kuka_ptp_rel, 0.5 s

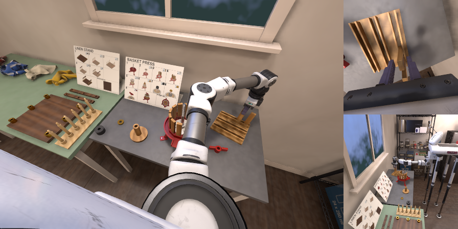R joints -12 88 94 62 90 85 57, 856 -216 123, 0 0 -100, 96 -29 0, 30. Torso joints 686. Base. Camera 242 25 693, 60 21 -77, 33 -94 0

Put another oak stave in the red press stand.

PTP_REL {A1 -0.04, A2 0.27, A3 -0.15, A4 0.08, A5 -0.16, A6 0.25, A7 -0.03}
GRIP(0.0)
